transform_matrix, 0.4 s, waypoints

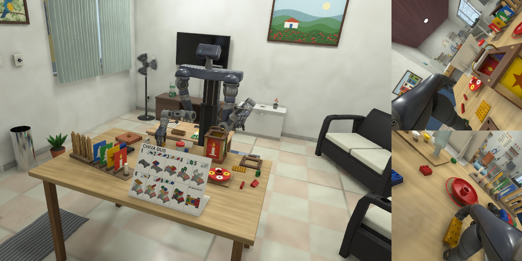R 410 -213 19, -1 0 -100, 100 8 -1, 82, tips 15 -2 124, 24 95 125, 6 95 125, -10 41 66, -21 39 60. L 343 371 245, 46 15 -87, -87 28 -41, 96, tips 15 12 123, 21 -106 124, 4 -106 125, -13 -107 122, -28 -104 102. Base. Camera 2126 676 906, -88 -31 -37, -36 93 6
right matrix: -0.076 0.997 -0.005 0.410 0.997 0.076 -0.003 -0.213 -0.003 -0.005 -1.000 0.019; gripper: 0.082; thumb: 0.015 -0.002 0.124; index: 0.024 0.095 0.125; middle: 0.006 0.095 0.125; ring: -0.010 0.041 0.066; little: -0.021 0.039 0.060
left matrix: -0.181 -0.867 0.463 0.343 -0.950 0.277 0.147 0.371 -0.256 -0.413 -0.874 0.245; gripper: 0.096; thumb: 0.015 0.012 0.123; index: 0.021 -0.106 0.124; middle: 0.004 -0.106 0.125; ring: -0.013 -0.107 0.122; little: -0.028 -0.104 0.102
base: 0.000 0.000 0.000

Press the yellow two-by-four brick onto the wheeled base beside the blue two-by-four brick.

right matrix: -0.076 0.997 -0.005 0.410 0.997 0.076 -0.003 -0.213 -0.003 -0.006 -1.000 0.019; gripper: 0.071; thumb: 0.015 0.004 0.124; index: 0.024 0.089 0.125; middle: 0.006 0.089 0.125; little: -0.022 0.040 0.059
left matrix: -0.182 -0.868 0.463 0.343 -0.948 0.279 0.151 0.371 -0.261 -0.412 -0.873 0.245
